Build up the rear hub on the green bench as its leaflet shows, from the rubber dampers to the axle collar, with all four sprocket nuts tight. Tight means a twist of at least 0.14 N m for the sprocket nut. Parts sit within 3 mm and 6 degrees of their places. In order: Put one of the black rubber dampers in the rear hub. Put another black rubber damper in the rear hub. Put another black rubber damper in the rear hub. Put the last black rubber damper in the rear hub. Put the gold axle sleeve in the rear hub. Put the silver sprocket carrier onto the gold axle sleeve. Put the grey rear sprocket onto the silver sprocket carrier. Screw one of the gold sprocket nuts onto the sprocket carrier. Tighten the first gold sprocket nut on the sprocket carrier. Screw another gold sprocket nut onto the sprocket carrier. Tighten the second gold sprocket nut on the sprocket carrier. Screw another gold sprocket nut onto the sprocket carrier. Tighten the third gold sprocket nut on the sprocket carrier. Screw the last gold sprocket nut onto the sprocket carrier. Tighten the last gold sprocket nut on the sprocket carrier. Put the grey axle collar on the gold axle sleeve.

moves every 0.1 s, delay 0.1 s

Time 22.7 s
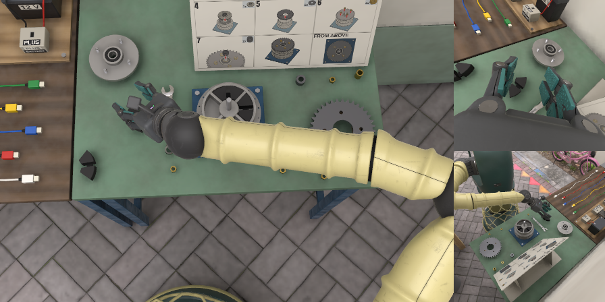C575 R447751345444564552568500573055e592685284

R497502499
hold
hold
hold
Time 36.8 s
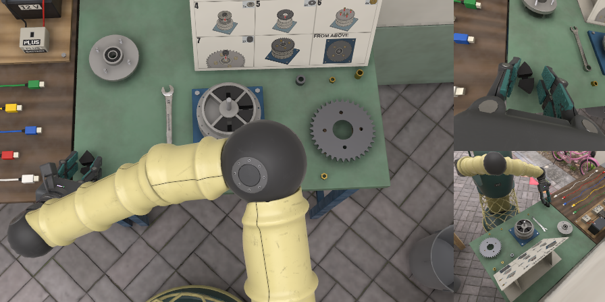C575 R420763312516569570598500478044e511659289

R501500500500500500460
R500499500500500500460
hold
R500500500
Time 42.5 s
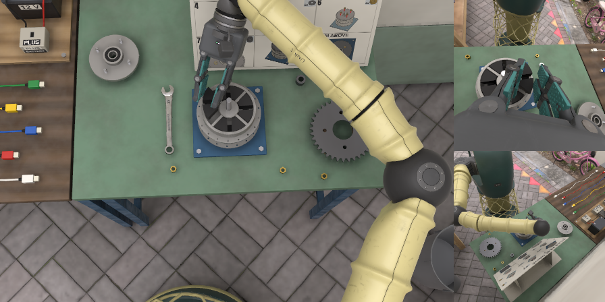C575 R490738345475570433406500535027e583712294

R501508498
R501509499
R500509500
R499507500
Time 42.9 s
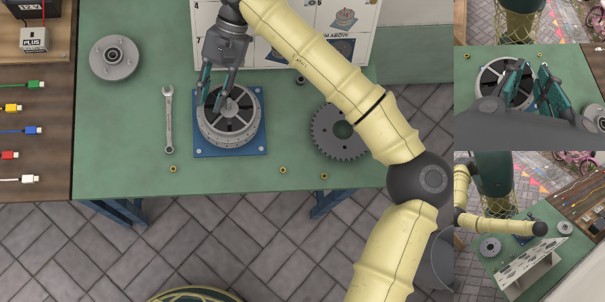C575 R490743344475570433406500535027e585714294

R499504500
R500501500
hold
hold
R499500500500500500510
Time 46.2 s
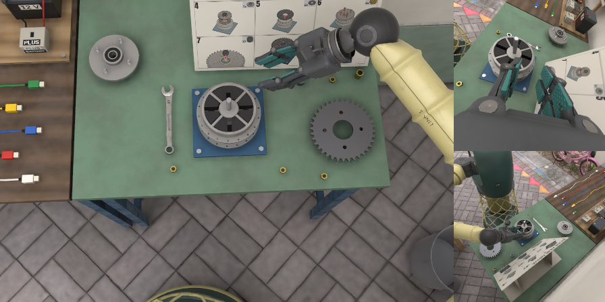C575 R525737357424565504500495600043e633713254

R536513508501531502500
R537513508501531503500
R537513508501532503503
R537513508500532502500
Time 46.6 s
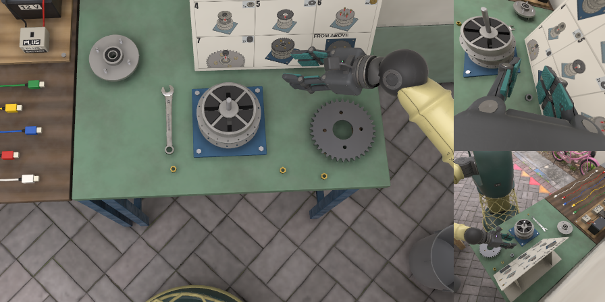C575 R541743361432562539547495588046e644710236

R536512507500531502500
R533512507501528501500
R530511506501525501500
R528510505500524501503e502485488
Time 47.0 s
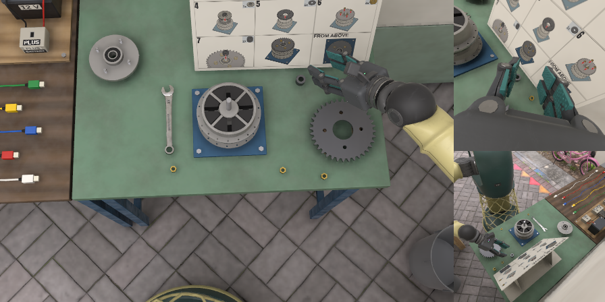C575 R555747364451560562576496564046e647703227

R528510505500523501500e502496492
R529510506500524502500e503503494
R530511506500526502500e503508497
R531511507501527501500e502513501
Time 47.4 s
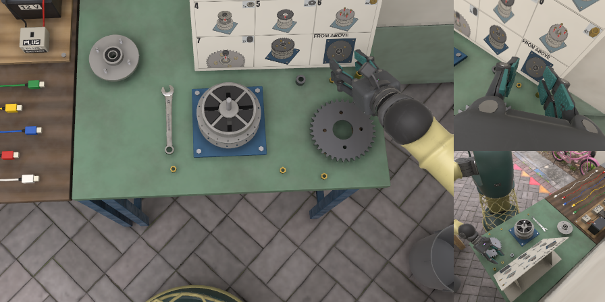C575 R570752367478559577596499529049e648701222

R526508506501522501500e501513503
R518506504500515501500
R509503502500509500500
hold
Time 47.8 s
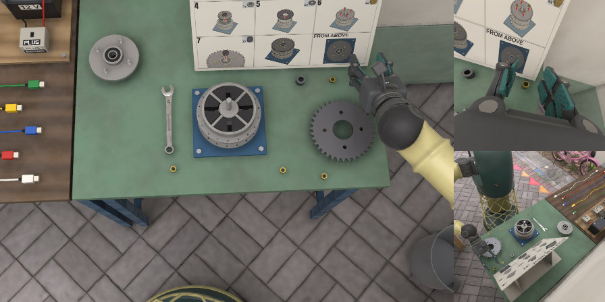C575 R578754368496559581600501505049e648705224

hold
hold
hold
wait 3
R500507502500500500493
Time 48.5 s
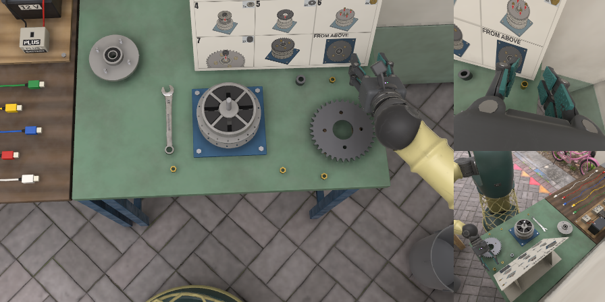C575 R578755368497559581600500504049e648705224

R500514505500500500483
R500520506
R499521506
R499519503
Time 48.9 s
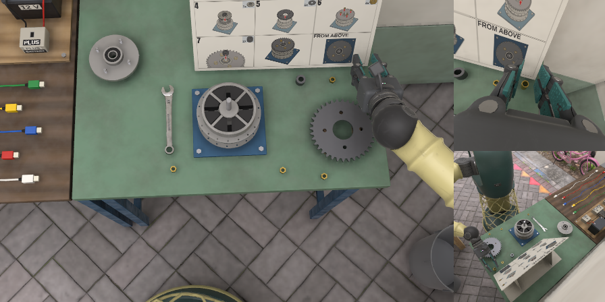C575 R578761371497559581600500504032e648708227

R500514501
R500507500
hold
hold
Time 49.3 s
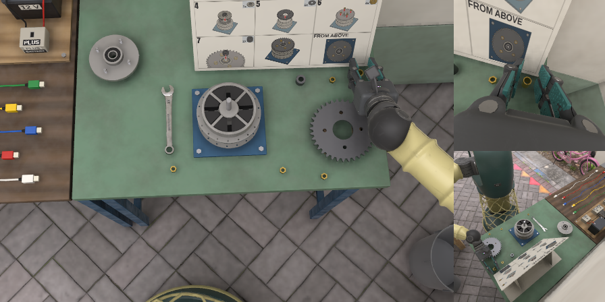C575 R578767371497559581600500504032e647710227

R499499500500500500468
hold
hold
R500500500
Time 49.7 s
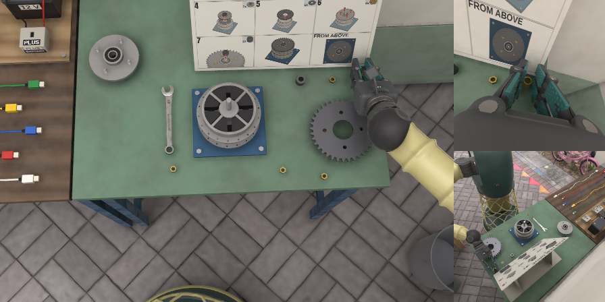C575 R578767371497559581600500504016e647710227

hold
hold
hold
R499494500
R497489499
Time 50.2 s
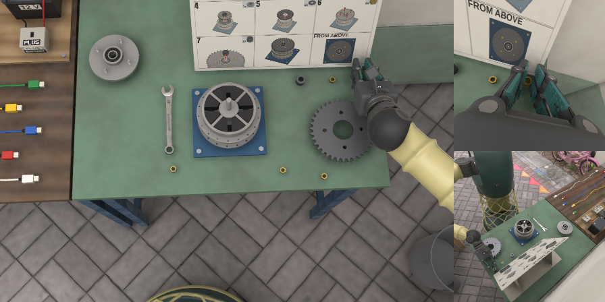C575 R578766371497559581600500504016e647710227

R489486495
R479486490
R467482485
R459478481e495493509
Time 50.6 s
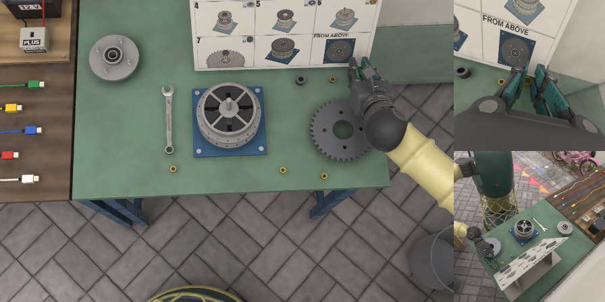C575 R574761369497559581600500504016e647707227

R454476479
R452475478
R451475478
R450475478
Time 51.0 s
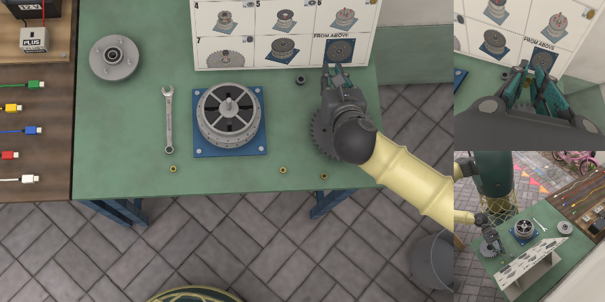C575 R552750358497558581600500504016e643701234

R451475478
R452475478499500499500
R452475478
R451475478e477479526
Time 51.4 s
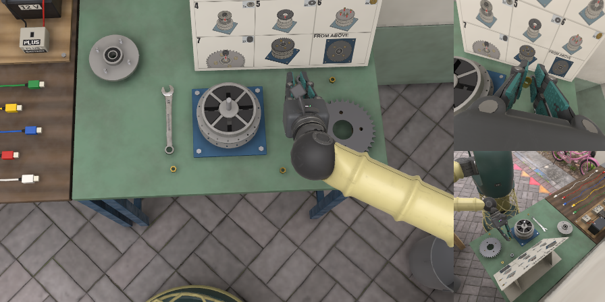C575 R530738349497559581600500504016e635691244

R451475478
R452476479
R455477480
R460480482
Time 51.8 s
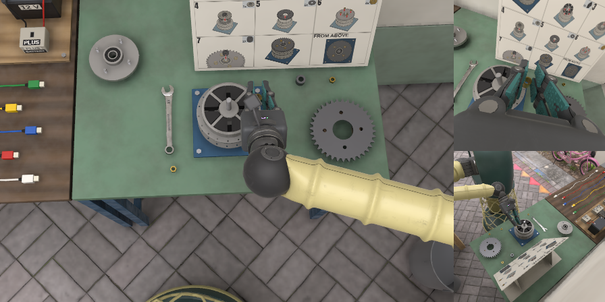C575 R509728339497559581600499504016e623680255

R471490487
R483502492
R493510497
R498512499
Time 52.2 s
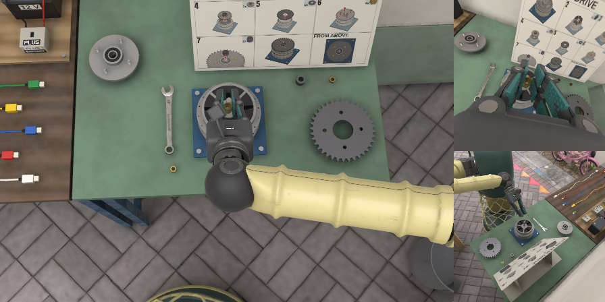C575 R498725334497559581600499504016e616676261

R499508500
R499503500
hold
hold
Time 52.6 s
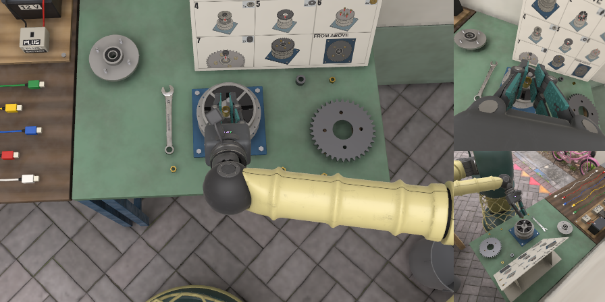C575 R498728334497559581600499504016e616677261

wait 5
R501500506
R502501513
R503501518
R503501518e501508503
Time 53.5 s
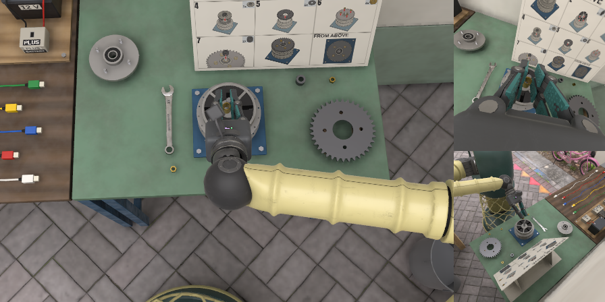C575 R499728337497559581600500504016e616678262

R502502511
R501504504
R500505501
R499506500
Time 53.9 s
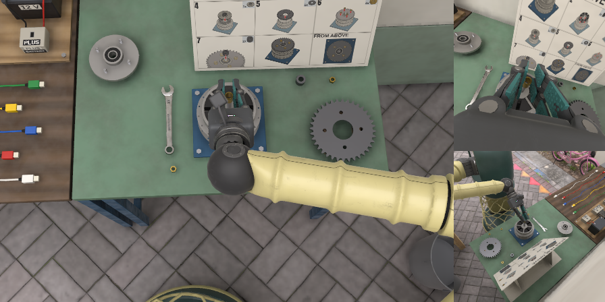C575 R500730342497559581600500504016e616681263

hold
hold
R500500499
hold
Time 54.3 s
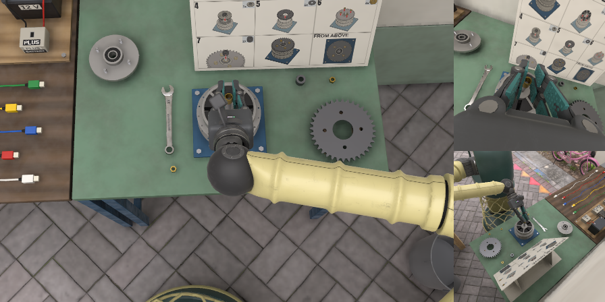C575 R500731342497559581600499504016e616681263

R500501500
R500506500
R500512500
R500518500
R499521500
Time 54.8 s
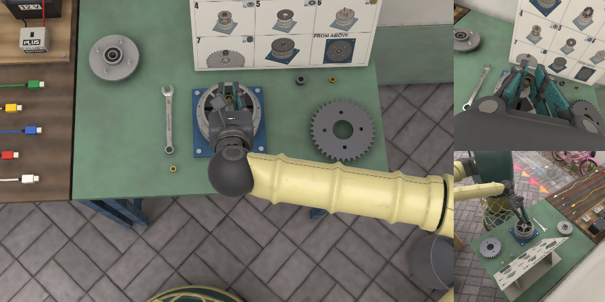C575 R500735342497559581600500504016e616684264

R500519500
R500514500
R499507500
hold
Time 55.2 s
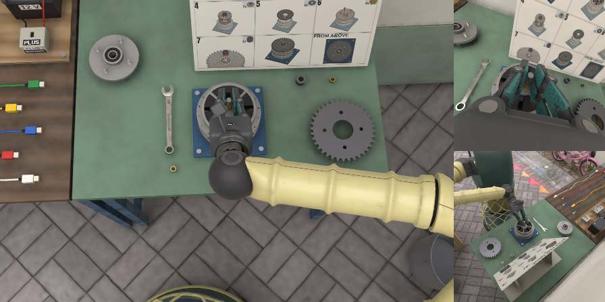C575 R500742342497559581600499504016e616687266

R500500500
R500500500
R500500500500500500517
hold
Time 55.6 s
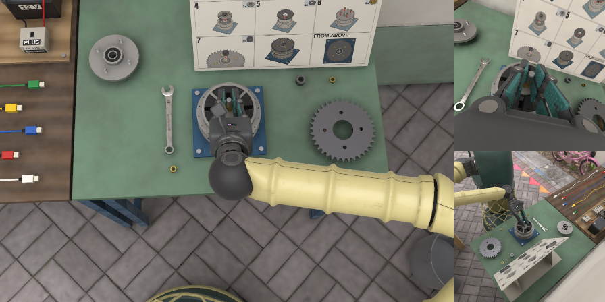C575 R500743342497559581600499504020e616687266

hold
hold
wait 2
R500492498
R500483496
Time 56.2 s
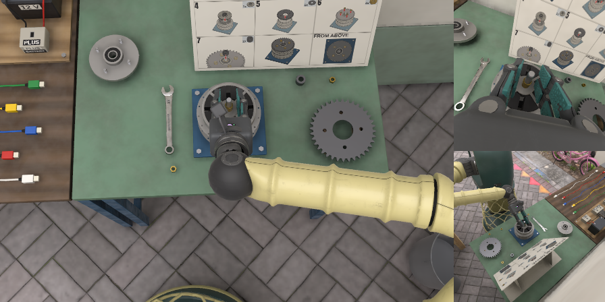C575 R500742342497559581600499504033e616687266

R499468493
R498457493500500500503
R491459499500498500500e496479494
R483469508499496500507e490487503
